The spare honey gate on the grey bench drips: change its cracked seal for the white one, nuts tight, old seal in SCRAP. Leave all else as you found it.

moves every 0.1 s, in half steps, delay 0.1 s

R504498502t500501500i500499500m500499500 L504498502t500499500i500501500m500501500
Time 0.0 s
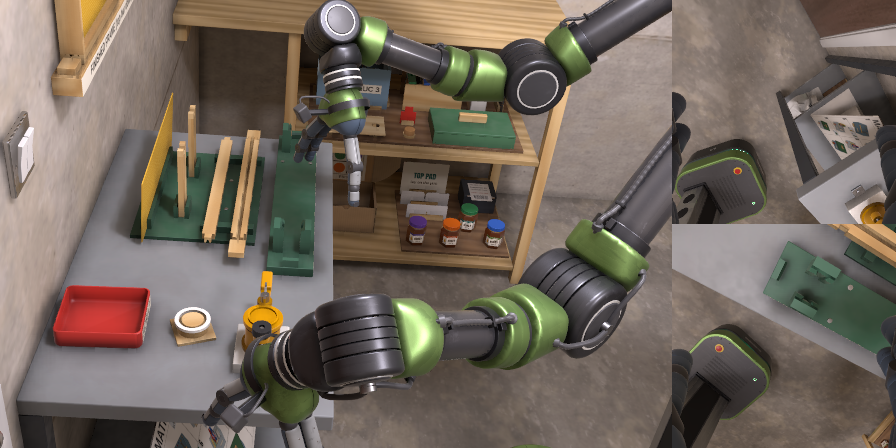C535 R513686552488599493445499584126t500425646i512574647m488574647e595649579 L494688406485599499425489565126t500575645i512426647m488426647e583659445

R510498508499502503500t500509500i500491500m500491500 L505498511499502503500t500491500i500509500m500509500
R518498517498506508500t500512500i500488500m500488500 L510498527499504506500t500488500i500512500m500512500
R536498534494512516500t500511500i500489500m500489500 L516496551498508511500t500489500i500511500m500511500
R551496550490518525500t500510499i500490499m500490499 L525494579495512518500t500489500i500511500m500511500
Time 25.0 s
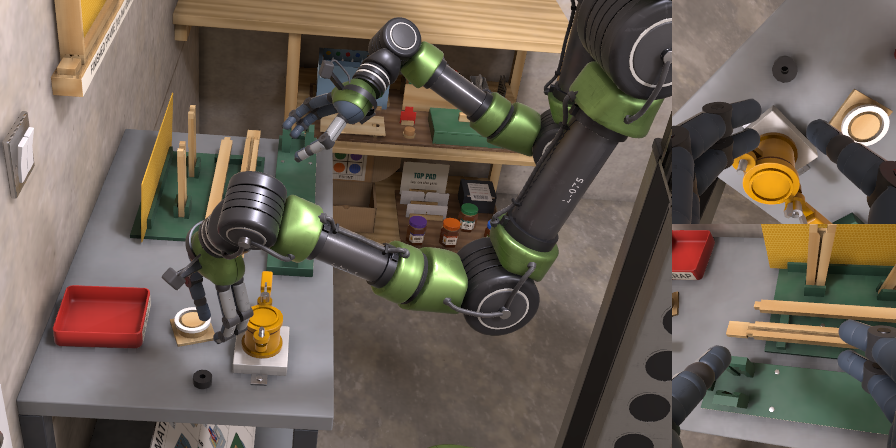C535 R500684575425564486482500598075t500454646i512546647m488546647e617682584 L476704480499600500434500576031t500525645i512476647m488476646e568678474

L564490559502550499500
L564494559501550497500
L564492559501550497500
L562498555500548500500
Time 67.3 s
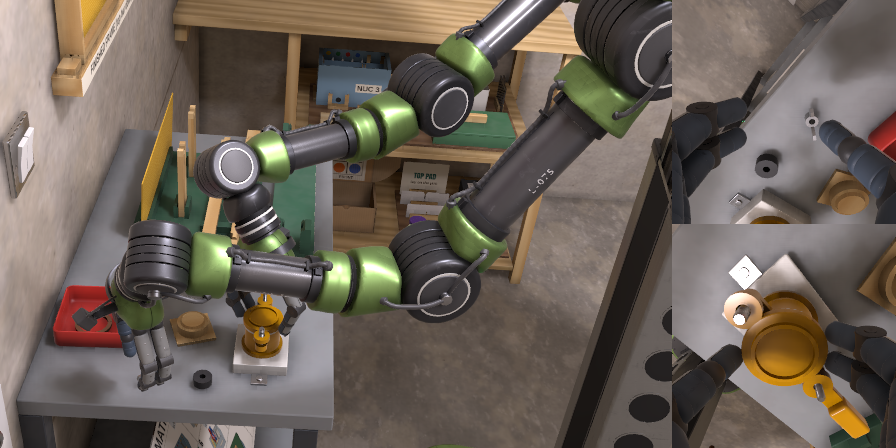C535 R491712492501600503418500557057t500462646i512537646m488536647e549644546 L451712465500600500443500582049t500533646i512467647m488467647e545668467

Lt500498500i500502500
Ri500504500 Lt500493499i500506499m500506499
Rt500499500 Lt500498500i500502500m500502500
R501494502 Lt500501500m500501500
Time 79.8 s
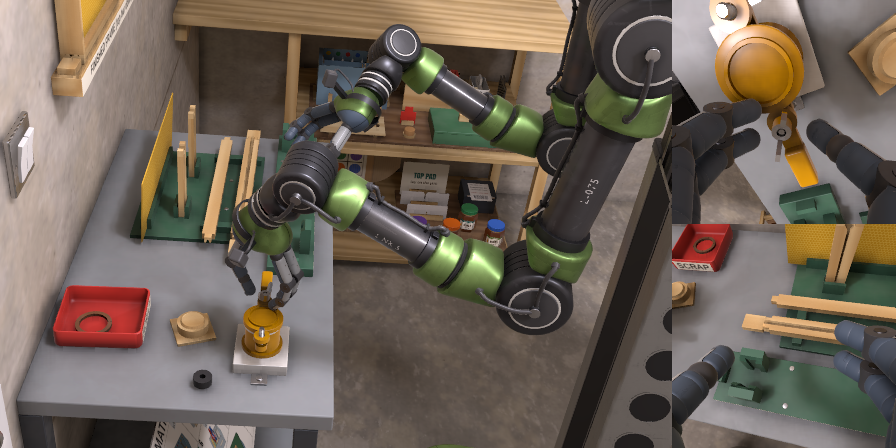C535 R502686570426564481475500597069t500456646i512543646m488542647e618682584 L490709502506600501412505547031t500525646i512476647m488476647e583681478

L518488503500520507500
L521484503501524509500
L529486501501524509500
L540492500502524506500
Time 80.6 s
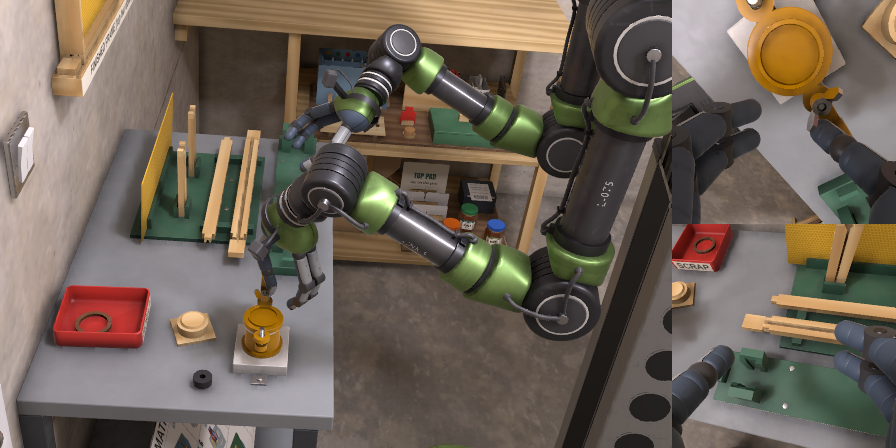C535 R502686570426564481475500597069t500456646i512543646m488542647e618682584 L499706500500600500423500564034t500528646i512476647m488476647e592682477

L483500454t500496499
L461500468
L450500492t500497499
L450500515
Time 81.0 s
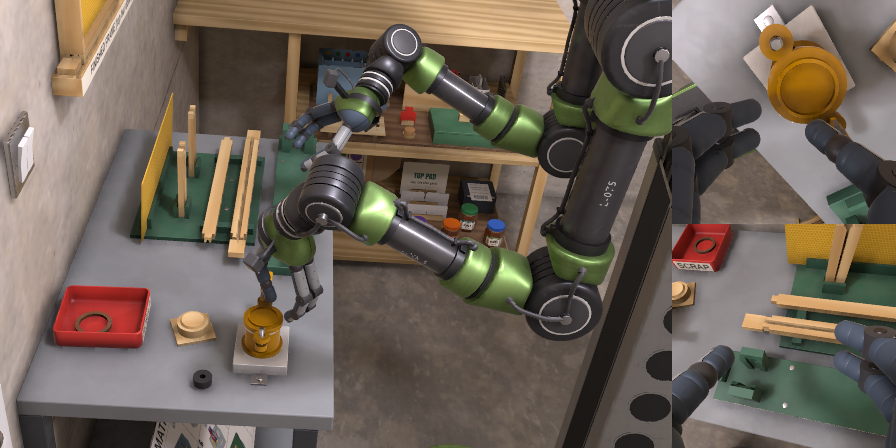C535 R502686570426564481475500597069t500456646i512543646m488542647e618682584 L496706494500600501424500565030t500523645i512476647m488476647e591682477

L466500536
L492500550t500503501
L519498547t500504501
L542498535t500505501
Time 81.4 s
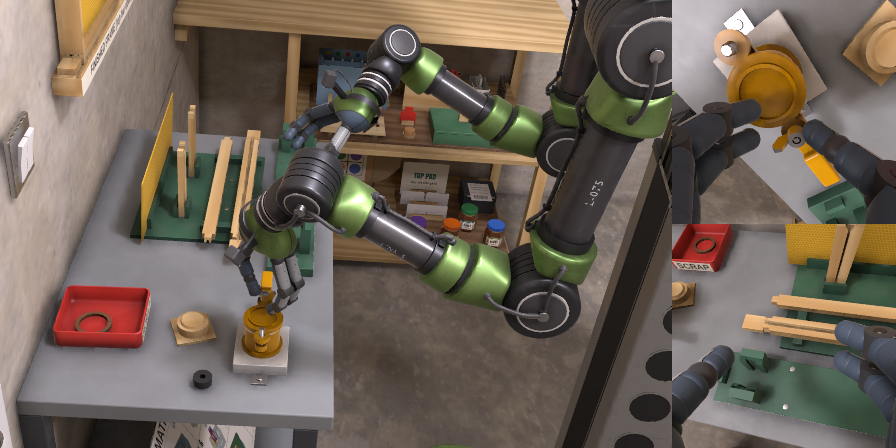C535 R501686569426564481475500597069t500456646i512543646m488542647e618682584 L491707499500600500423500564029t500522645i512476647m488476647e585681477

L552498511t500504501
L552500485
L537500465
L515500450
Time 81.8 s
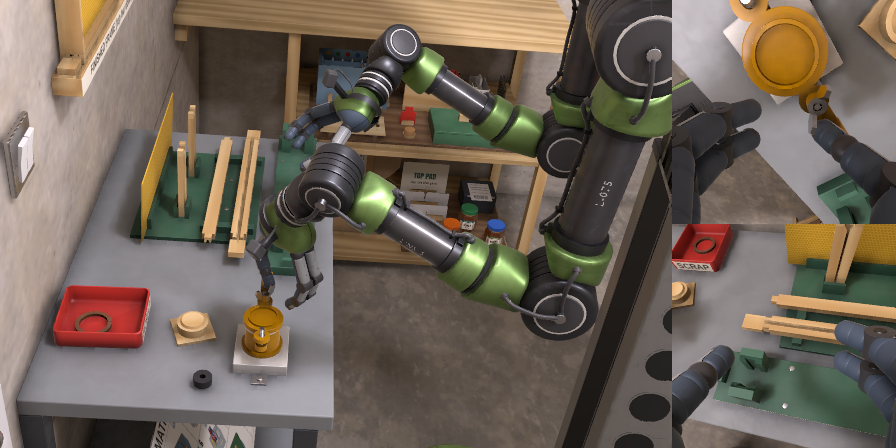C535 R502686570426564481475500597069t500456646i512543646m488542647e618682584 L498707501500600500423500564036t500529646i512476647m488476647e591682477

L490500452t500496500
L465500461t500495499
L450500482t500496499
L447500506t500497499
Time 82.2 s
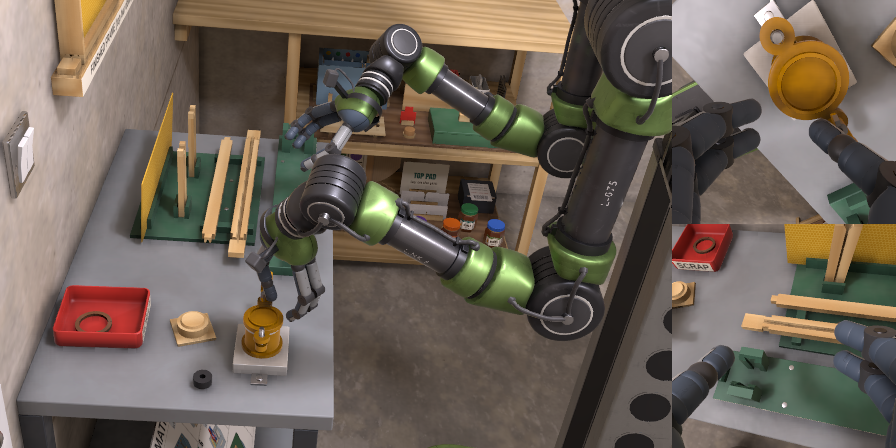C535 R502686570426564481475500597069t500456646i512543646m488542647e618682584 L497707494500600501424500565032t500525646i512476647m488476647e592682477

L462500529
L483500547t500502501
L511500550t500503501
L536498541t500504501
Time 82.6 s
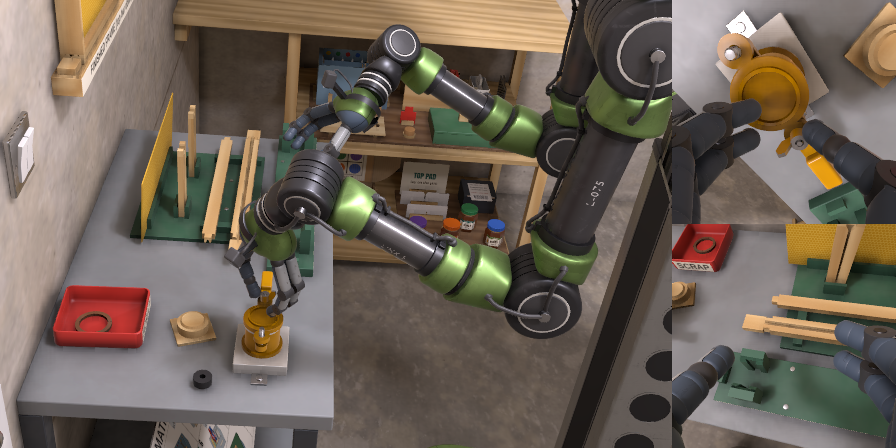C535 R501686569426564481475500597069t500456646i512543646m488542647e618682584 L491707498501600500423500564029t500522645i512476647m488476647e585681477

L551498520t500504501
L553498494
L543500470
L523500454
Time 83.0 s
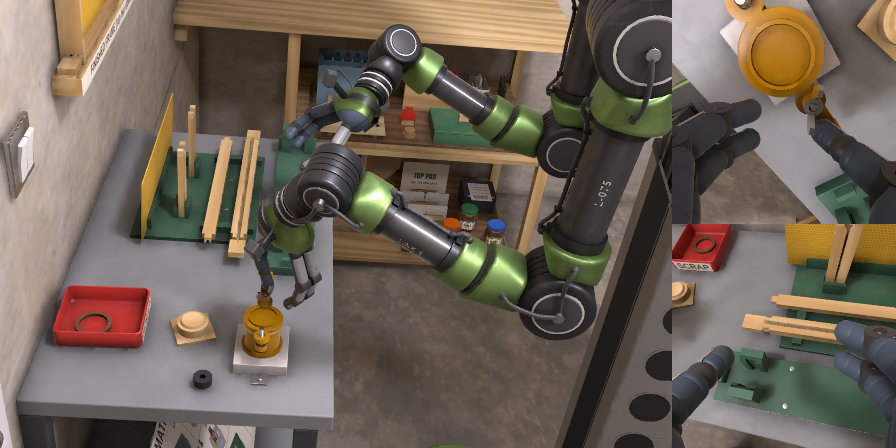C535 R502686570426564481475500597069t500456646i512543646m488542647e618682584 L498707501500600500423500564035t500528646i512476647m488476647e590682477

L498500449t500497499
L474500455t500496499
L455500474t500496499
L448502497t500496499
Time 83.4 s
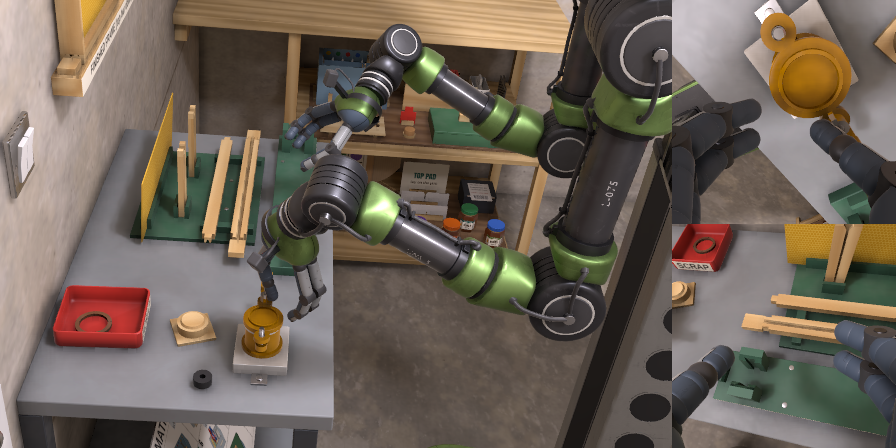C535 R502686570426564481475500597069t500456646i512543646m488542647e618682584 L498707494500600501424500565033t500526646i512476647m488476647e592682477

L456500521
L472500534
L490500537t500503501
L504498533t500504501
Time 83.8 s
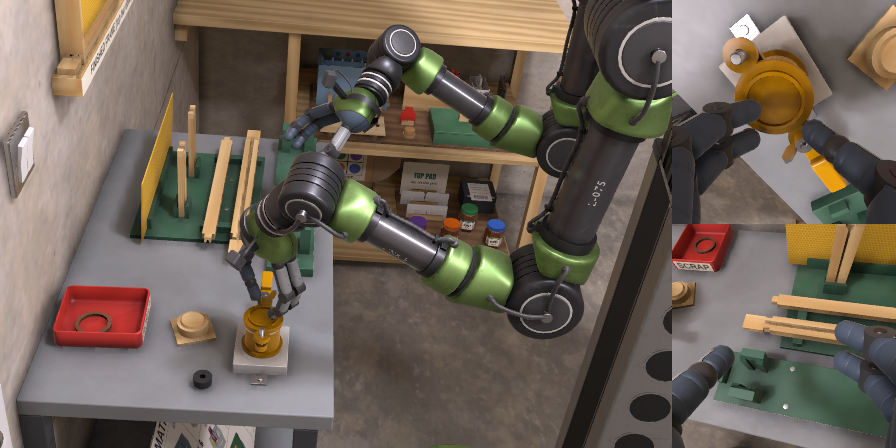C535 R501686569426564481475500597069t500456646i512543646m488542647e618682584 L491707497500600500423500564028t500521644i512476647m488476647e585681477

L512498523t500505501
L511498514
L510498508t500503501
hold
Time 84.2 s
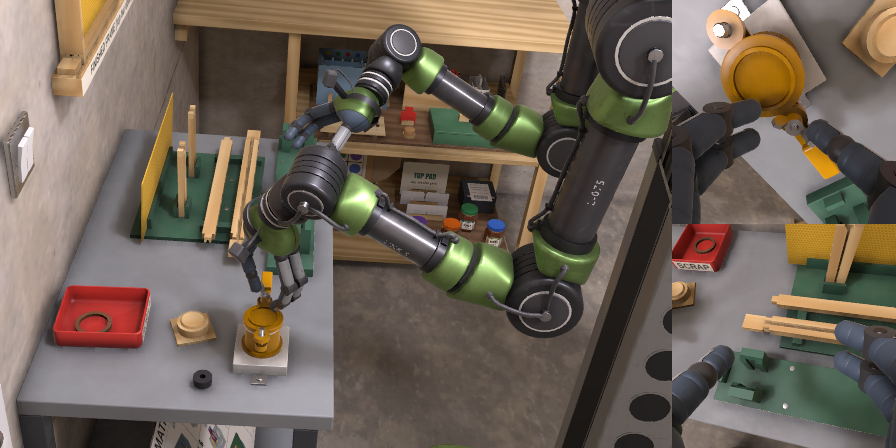C535 R502686569426564481475500597069t500456646i512543646m488542647e618682584 L492707500500600500423500564032t500526645i512476647m488476647e586681478

hold
hold
hold
hold
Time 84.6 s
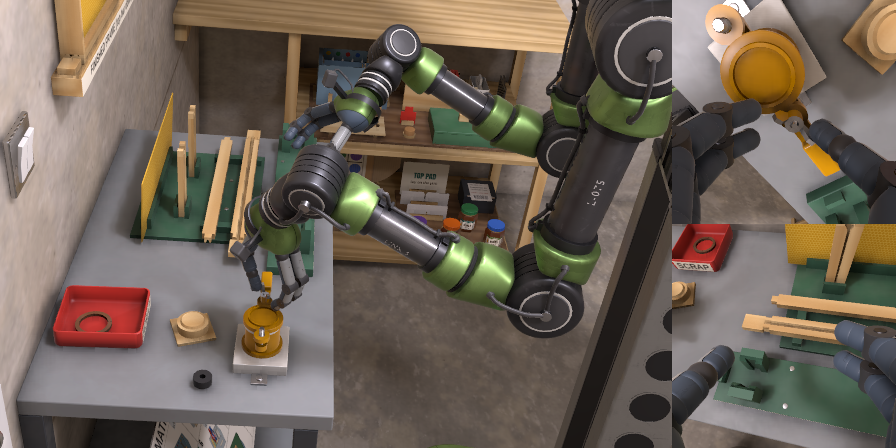C535 R502686570426564481475500597069t500456646i512543646m488542647e618682584 L492707501500600500423500564034t500527646i512476647m488476647e586681478

Lt500499500
hold
Lt500498499
hold
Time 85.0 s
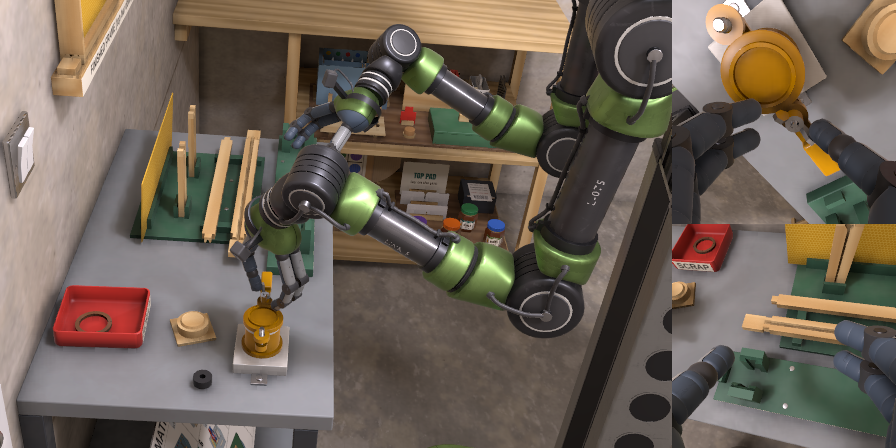C535 R502686570426564481475500597069t500456646i512543646m488542647e618682584 L492707501500600500423500564034t500527646i512476647m488476647e586681478

hold
L501496497t500501500i500497500m500497500
L498490494t500502500
L497480492
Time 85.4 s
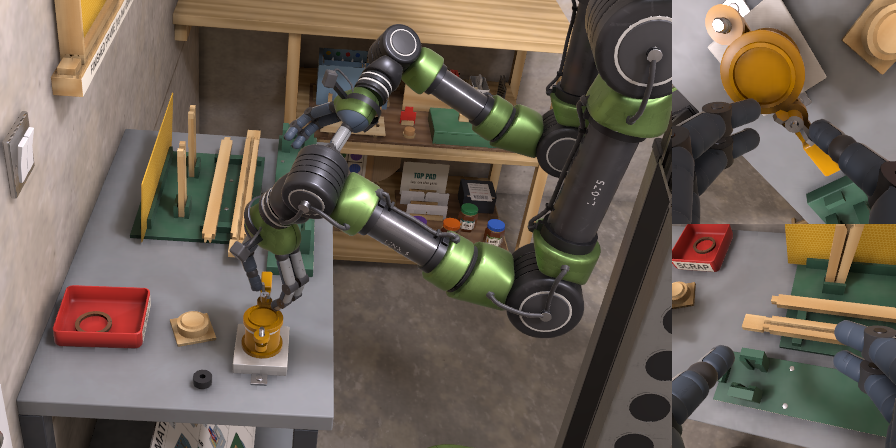C535 R502686570426564481475500597069t500456646i512543646m488542647e618682584 L492707501500600500423500564035t500527646i512475647m488475647e586681478

L495470492
L489460486
L478458474
L458468449
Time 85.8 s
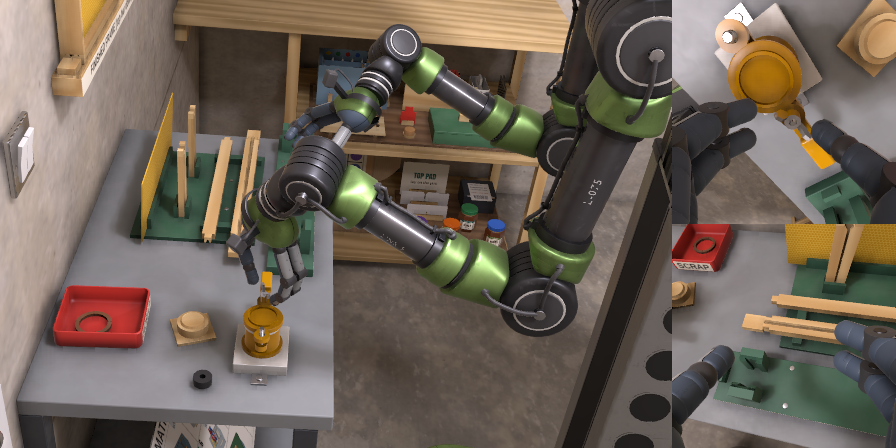C535 R502686570426564481475500597069t500456646i512543646m488542647e618682584 L491702499500600501424500564038t500528646i512473647m488473647e584681478

L438484426
L426510410
L423534407
L434562419
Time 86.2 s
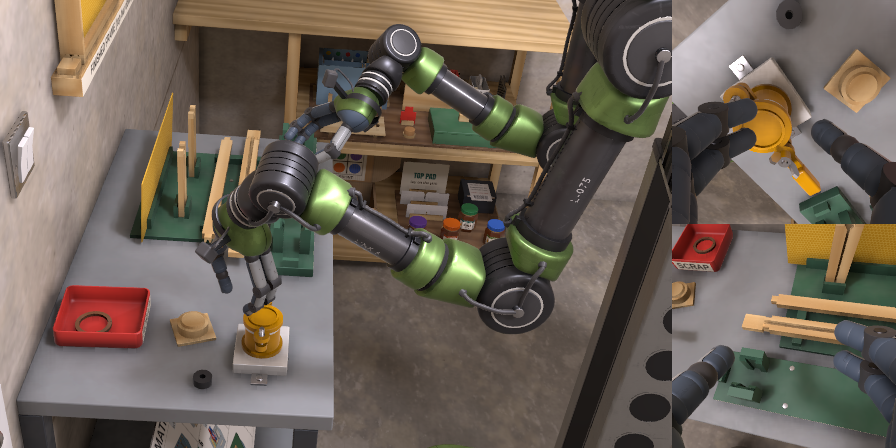C535 R502686570426564481475500597069t500456646i512543646m488542647e618682584 L481701487501600501424500564038t500528646i512473647m488473647e574680477

L448580434
L464580452
L477568467
L486542483
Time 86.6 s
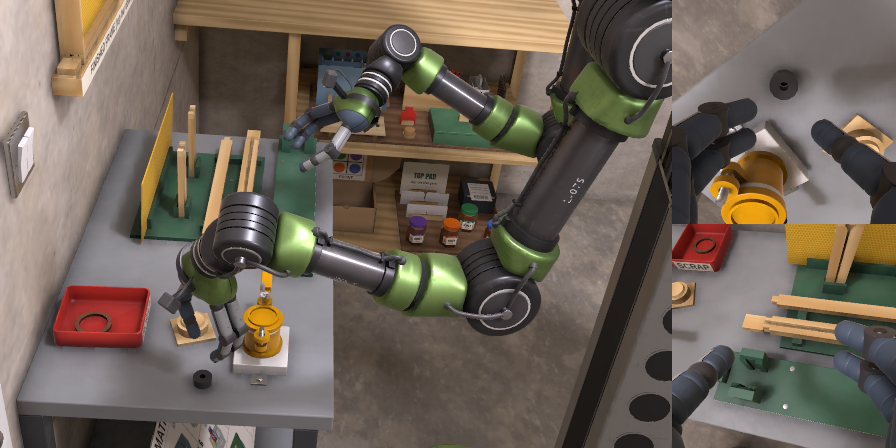C535 R502686569426564481475500597069t500456646i512543646m488542647e618682584 L472713476501600501423500564038t500528646i512473647m488473647e568678474

L495520492
hold
hold
hold
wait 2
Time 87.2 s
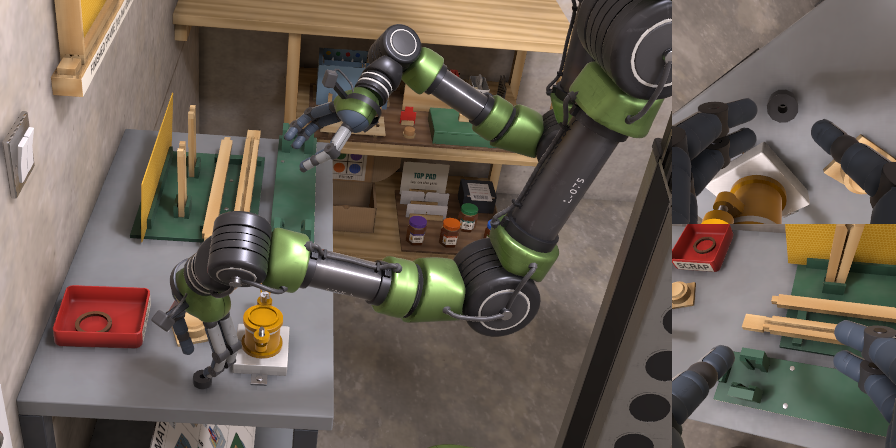C535 R502686569426564481475500597069t500456646i512543646m488542647e618682584 L470717475500600500423500564038t500528646i512473647m488473647e568678473

L501518502498500501500
L502538503
L502554503
L501552502
L503536501
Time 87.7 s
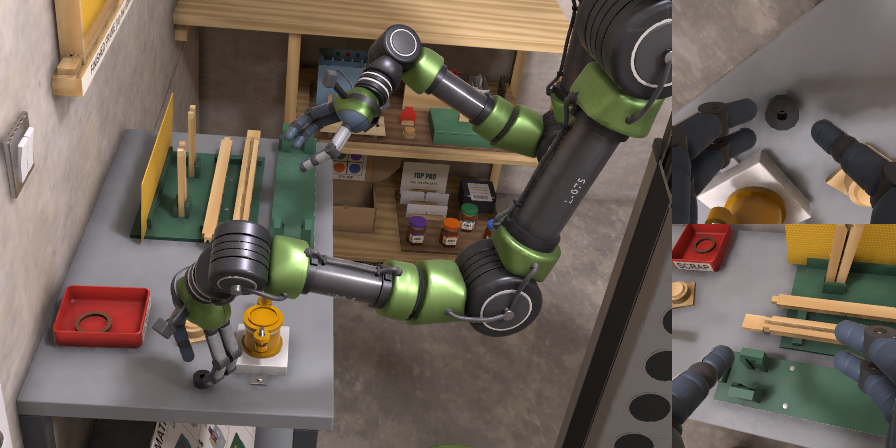C535 R502686570426564481475500597069t500456646i512543646m488542647e618682584 L470722475500600500423500564038t500528646i512473647m488473647e569678474

hold
L503504501
hold
hold
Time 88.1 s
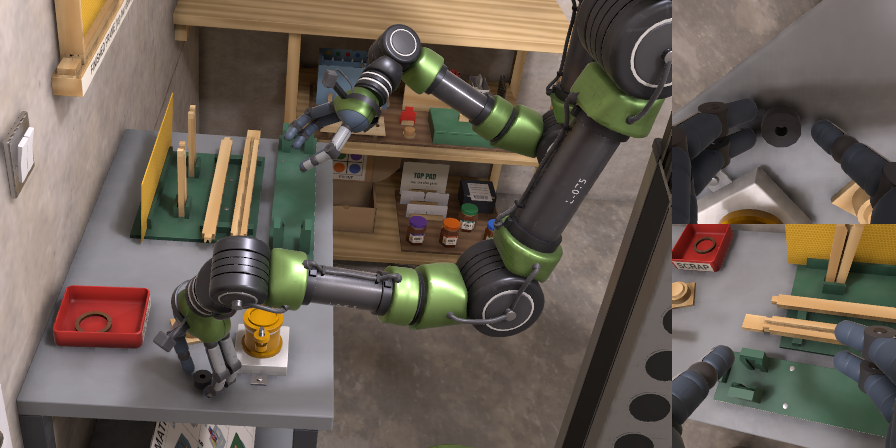C535 R502686569426564481475500597069t500456646i512543646m488542647e618682584 L470727475500600500423500564038t500528646i512473647m488473647e569678474

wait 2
Lt500492500i500509500m500509500
Lt500498499i500502499m500502499
Lt500493498i500506498m500506498
Lt500495500i500506500m500506500
Lt500497501i500504501m500504501
